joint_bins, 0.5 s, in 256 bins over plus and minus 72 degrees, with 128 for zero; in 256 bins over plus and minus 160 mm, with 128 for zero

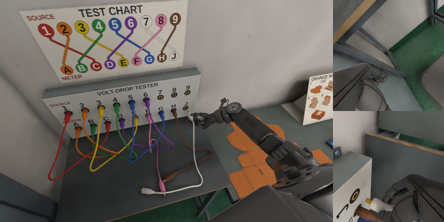R joints 13 46 -13 61 110 -62 94, 533 -374 976, 63 77 6, -1 9 -100, 13, tips 13 26 104, 19 52 105, 5 53 104, -8 36 47, -18 35 43. L joints -52 5 0 115 0 -46 0, 123 222 793, -34 7 -94, -94 4 34, 81, tips 13 10 103, 18 -89 104, 3 -90 105, -11 -90 102, -24 -88 86. Torso joints 903. Base. Head -26 47. Camera 123 -36 1573, 61 -30 -73, -43 -90 0

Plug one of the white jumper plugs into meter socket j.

137 124 126 116 127 123 120 0 128 128 128 128 128 128 128 128 128 128 128 128 128 128 128 128 128 128 128 128 128 128 255 128 128 128 128 128 128 128 128 128 128 128 128 128 128 128 128 128 128 128 128 128
